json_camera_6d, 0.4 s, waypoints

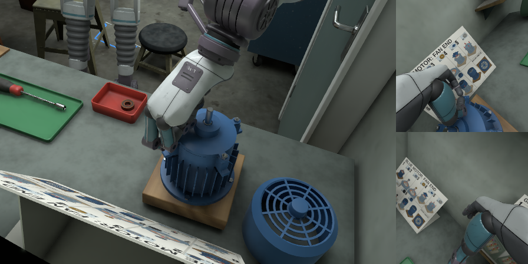R -411 -180 446, -12 67 73, -4 74 -68, 119, tips 21 -14 152, 30 130 154, 6 130 155. L -43 13 579, -7 62 78, 62 -59 52, 0, tips 24 -46 134, 27 -71 136, 9 -55 81. Base. Camera 621, 12 -67 -73
{"right": {"position": [-0.411, -0.180, 0.446], "rotation": [0.992, 0.106, 0.064, -0.035, 0.737, -0.675], "gripper": 0.119, "thumb": [0.021, -0.014, 0.152], "index": [0.030, 0.130, 0.154], "middle": [0.006, 0.130, 0.155]}, "left": {"position": [-0.043, 0.013, 0.579], "rotation": [-0.784, -0.517, 0.344, 0.617, -0.587, 0.524], "gripper": 0.000, "thumb": [0.024, -0.046, 0.134], "index": [0.027, -0.071, 0.136], "middle": [0.009, -0.055, 0.081]}, "base": [0.000, 0.000, 0.000]}

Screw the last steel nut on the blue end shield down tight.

{"right": {"position": [-0.411, -0.180, 0.446], "rotation": [0.992, 0.106, 0.064, -0.035, 0.737, -0.675], "gripper": 0.119, "thumb": [0.021, -0.014, 0.152], "index": [0.030, 0.130, 0.154], "middle": [0.006, 0.130, 0.155]}, "left": {"position": [-0.041, 0.010, 0.577], "rotation": [-0.941, -0.311, 0.132, 0.323, -0.720, 0.615], "gripper": 0.001, "thumb": [0.024, -0.043, 0.134], "index": [0.027, -0.074, 0.136], "middle": [0.009, -0.055, 0.081]}, "base": [0.000, 0.000, 0.000]}
